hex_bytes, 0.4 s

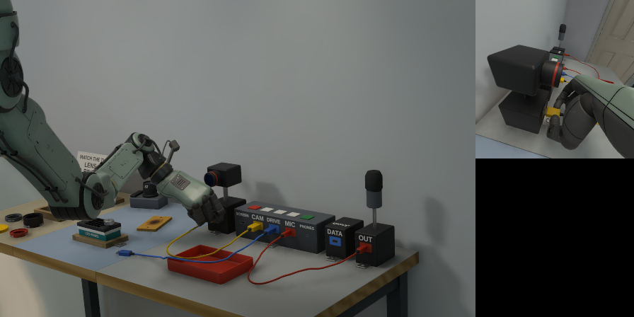R -104 613 1914, 33 90 28, 70 -3 -71, 5, tips 20 38 128, 24 72 132, 8 54 75, -14 52 67. Base. Camera 649, -1 23 97, 100 6 0

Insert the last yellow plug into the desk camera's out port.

82E7F681C800800800FFF800800800800800800800800800800800800800800800
